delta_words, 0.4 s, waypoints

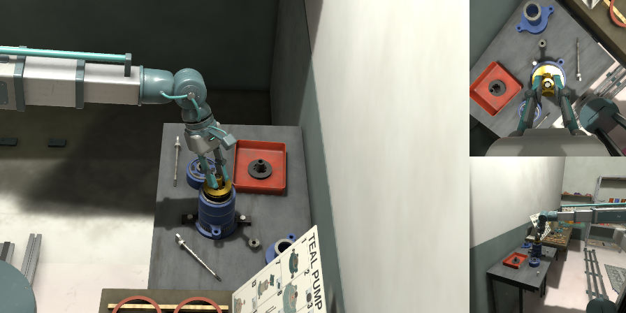R 5 1127 973, 28 91 -29, -71 0 -70, 19. Base. Camera 1252, 3 73 68, 100 -4 0

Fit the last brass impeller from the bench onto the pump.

R down 10 tipaway 0 open 19 B500499500
